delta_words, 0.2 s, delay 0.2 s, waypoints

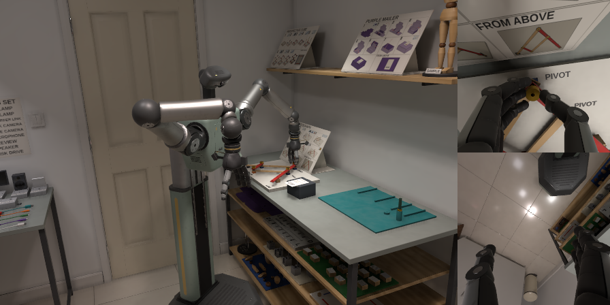R -6 505 1292, 0 100 -1, 52 1 85, 126, tips 0 -75 145, 23 74 147, 0 74 147, -23 74 147. L 391 727 2293, 0 100 0, 14 0 -99, 20, tips 0 18 145, 23 -13 146, 0 -20 147, -23 -15 145. Base. Camera 800, -1 27 96, 100 5 0

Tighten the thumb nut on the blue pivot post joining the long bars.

R right 0 tipaway 0 L away 1 cw 11 close 15t500500500i500499501m500500500r500500500 B499500500
